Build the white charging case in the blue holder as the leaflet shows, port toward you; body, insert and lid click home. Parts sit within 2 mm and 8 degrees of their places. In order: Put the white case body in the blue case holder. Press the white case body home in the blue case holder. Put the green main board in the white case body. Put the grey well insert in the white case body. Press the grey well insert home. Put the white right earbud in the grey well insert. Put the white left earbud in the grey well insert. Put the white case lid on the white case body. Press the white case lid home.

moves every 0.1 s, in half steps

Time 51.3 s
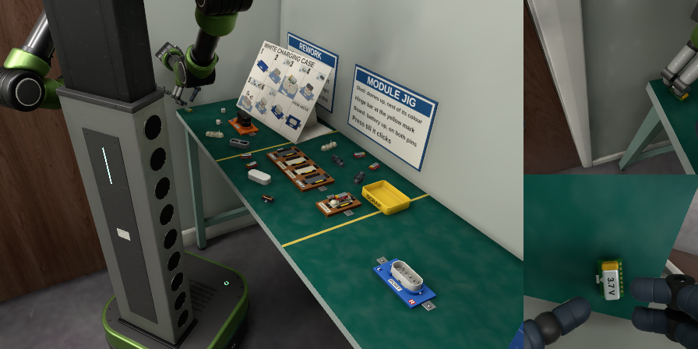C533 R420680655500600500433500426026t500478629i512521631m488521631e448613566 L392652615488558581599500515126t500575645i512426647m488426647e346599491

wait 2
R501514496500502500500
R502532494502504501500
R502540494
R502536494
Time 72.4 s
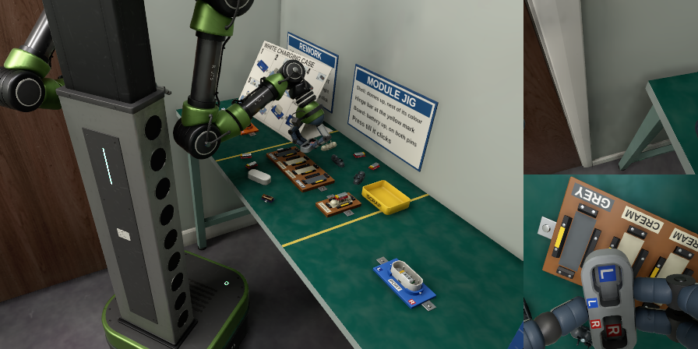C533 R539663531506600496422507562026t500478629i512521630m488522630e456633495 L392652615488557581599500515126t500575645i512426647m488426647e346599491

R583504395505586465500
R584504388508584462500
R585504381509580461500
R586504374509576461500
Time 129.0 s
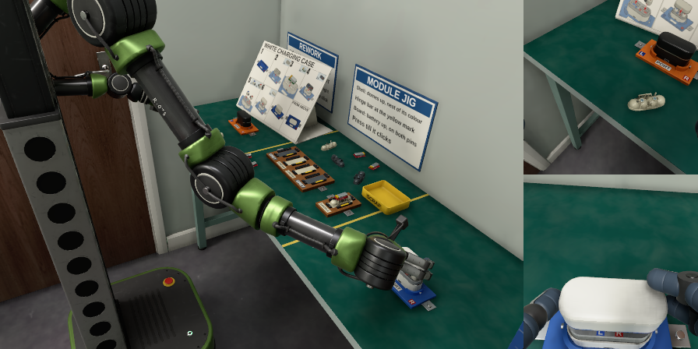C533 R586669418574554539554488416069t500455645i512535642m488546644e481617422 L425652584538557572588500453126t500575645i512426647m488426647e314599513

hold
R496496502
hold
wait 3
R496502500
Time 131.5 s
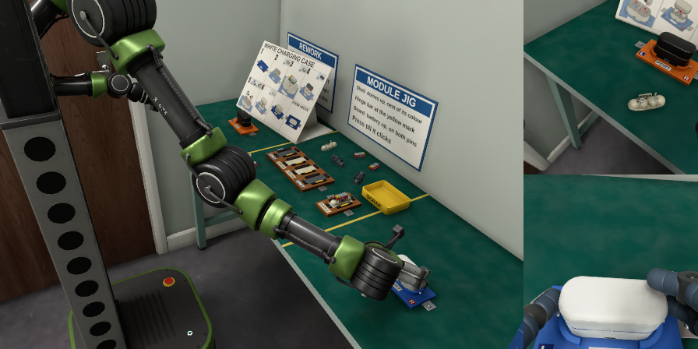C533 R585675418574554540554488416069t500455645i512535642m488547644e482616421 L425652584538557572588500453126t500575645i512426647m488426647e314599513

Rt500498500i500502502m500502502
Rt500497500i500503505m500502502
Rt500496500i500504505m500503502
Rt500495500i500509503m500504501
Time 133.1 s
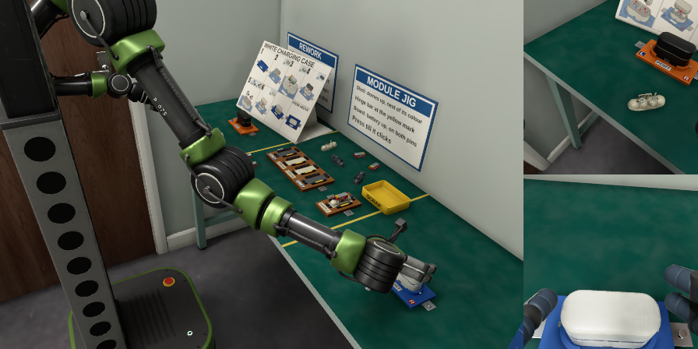C533 R586671418574554539553487416076t500453645i512545645m488547646e481617422 L425652584538557572588500453126t500575645i512426647m488426647e314599513

R506498504t500512490i500487488m500487490
R504500502t500506493i500494493m500494493
R500502502t500504493i500497495m500496493
R498504500t500504499i500498500m500497500
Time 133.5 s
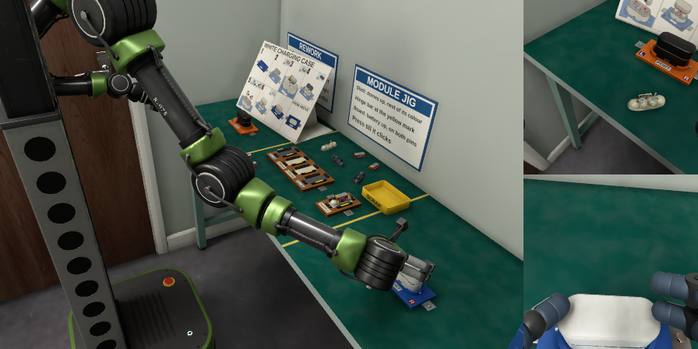C533 R587671418575554538553486416056t500463635i512535635m488536636e481617423 L425652584538557572588500453126t500575645i512426647m488426647e314599513

R498508500t500502498i500500499m500498498
R498514500t500501499
R498518502m500500498
R498524502t500500499
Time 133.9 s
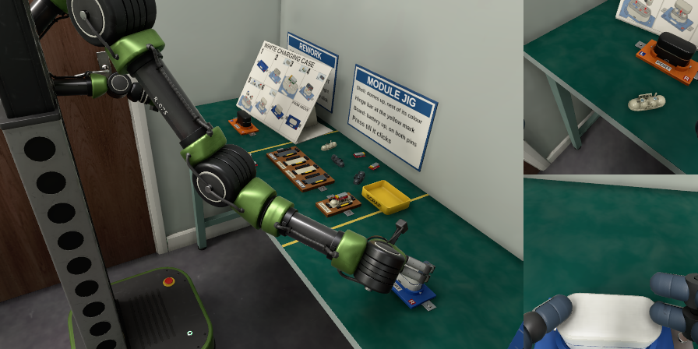C533 R587672418575554538553486416054t500464634i512535635m488535635e482617422 L425652584538557572588500453126t500575645i512426647m488426647e314599513

R496528502t500500499
R496534500
R496536500
hold
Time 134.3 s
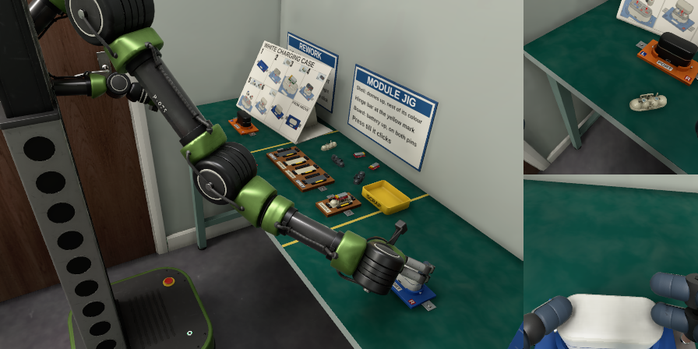C533 R588673419576553538552486416054t500465632i512535635m488535634e483615421 L424652585538557572588499453126t500575645i512426647m488426647e314599513

R496536500t500499501
hold
Rt500499502
hold
R496532500m500499502
R498516500498500502500
R498498502500500500500t500496505i500501502m500501504
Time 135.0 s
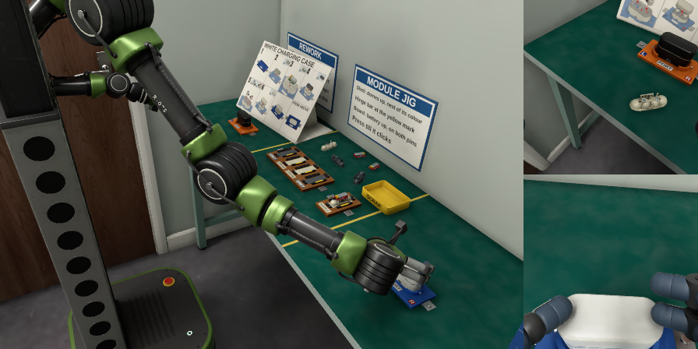C533 R587672419576553539552486416054t500465633i512535635m488535634e483615421 L424652585538557572588499453126t500575645i512426647m488426647e314599513

R490478504502504502500t500496505m500501504
R478460505502510504500t500493508i500504505m500504507
R460446508502522508500t500491510i500506509m500507511
R441440513503536512500t500495507i500506508m500507508
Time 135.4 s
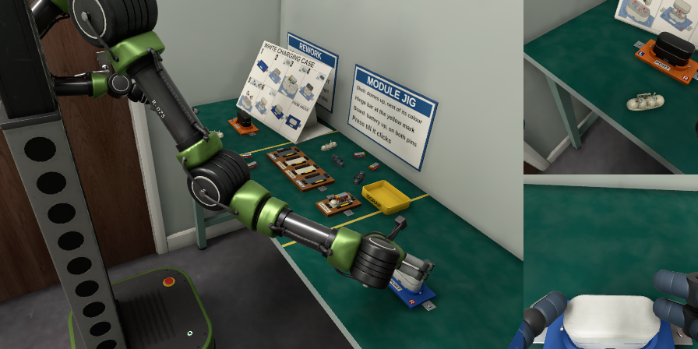C533 R585669418576555535549488413065t500457641i512540640m488540642e477621425 L426652584538557572588500453126t500575645i512426647m488426647e314599513

R425442517505552514500t500498503m500503503
R417444518507564514500t500501500
R405446518512576511500
R399444517512582505500
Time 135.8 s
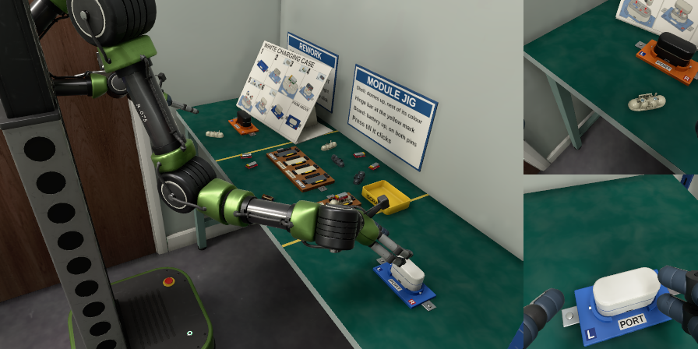C533 R573660420579560512520494402070t500456644i512543645m488543645e457632436 L425652584538557572588500453126t500575645i512426647m488426647e314599513

R397444519512576499500
R407448518510562494500
R433462511506540494500
hold
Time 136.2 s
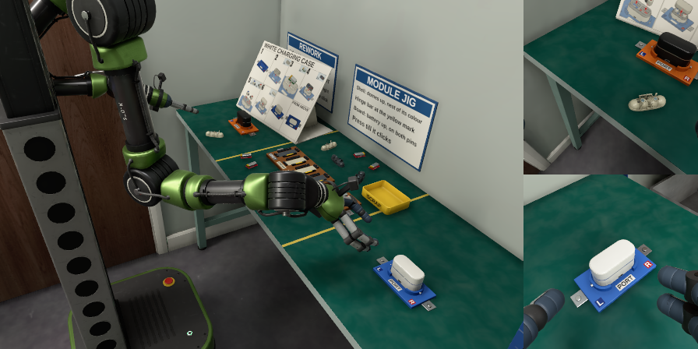C533 R558652422579560486483500401070t500456644i512543645m488543645e435637448 L425652584538557572588500453126t500575645i512426647m488426647e314599513

hold
hold
hold
R500500500500500498500
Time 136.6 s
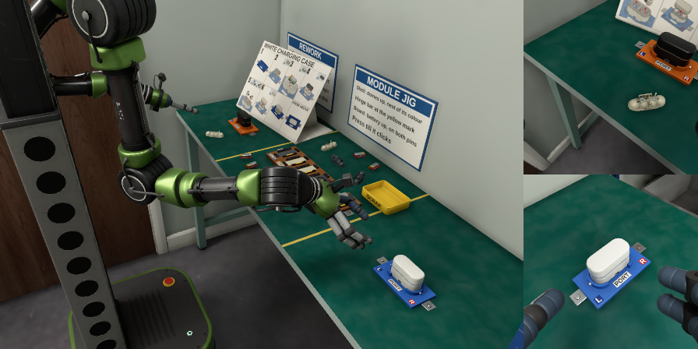C533 R557651422579559484480500402070t500456644i512543645m488543645e433637449 L425652584538557572588500453126t500575645i512426647m488426647e314599513

hold
hold
hold
hold
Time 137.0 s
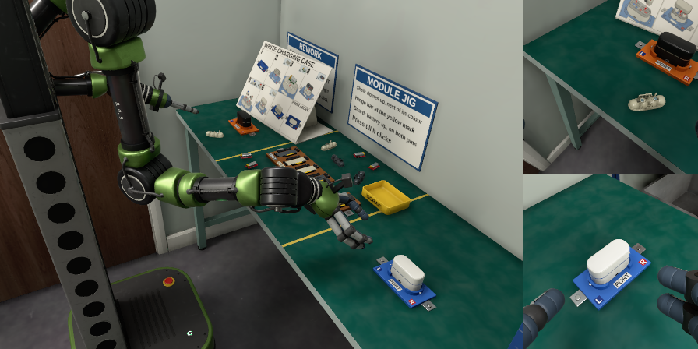C533 R557651422579559484480500402070t500456644i512543645m488543645e433637449 L425652584538557572588500453126t500575645i512426647m488426647e314599513

hold
hold
R498498502
hold
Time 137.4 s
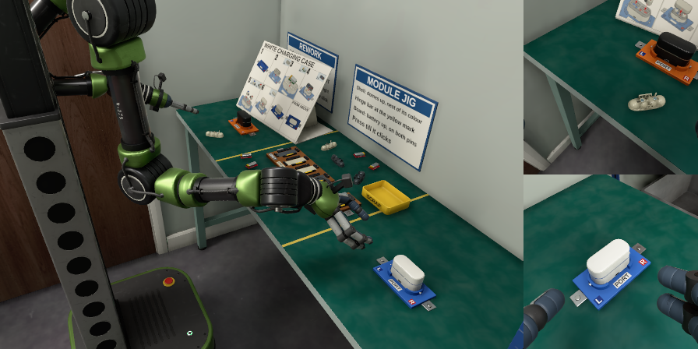C533 R557651422579559484480500402070t500456644i512543645m488543645e433637449 L425652584538557572588500453126t500575645i512426647m488426647e314599513

hold
hold
hold
hold
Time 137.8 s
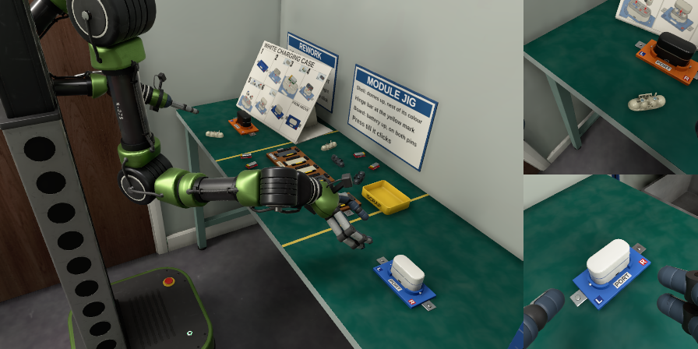C533 R557651422579559484480500402070t500456644i512543645m488543645e433637449 L425652584538557572588500453126t500575645i512426647m488426647e314599513

done
